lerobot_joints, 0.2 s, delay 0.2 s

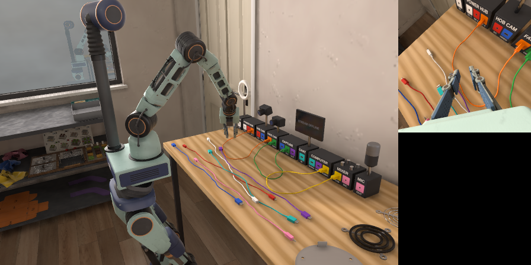R joints 35 34 43 119 9 17 -67, 523 124 96, 28 42 -86, 84 -54 1, 29. Torso joints 387. Base. Camera -215 -1141 685, 37 85 -36, 90 -42 -6
{"j1.pos": 35.2, "j2.pos": 34.0, "j3.pos": 43.3, "j4.pos": 119.5, "j5.pos": 9.2, "j6.pos": 17.1, "j7.pos": -66.5, "grip.pos": 21, "t1.pos": 387.5, "forward.pos": 0.0, "left.pos": 0.0, "turn_left.pos": 0.0}

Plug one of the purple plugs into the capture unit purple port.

{"j1.pos": 37.6, "j2.pos": 39.7, "j3.pos": 46.7, "j4.pos": 119.8, "j5.pos": 3.9, "j6.pos": 21.2, "j7.pos": -77.0, "grip.pos": 21, "t1.pos": 387.4, "forward.pos": -0.1, "left.pos": 0.0, "turn_left.pos": 0.0}
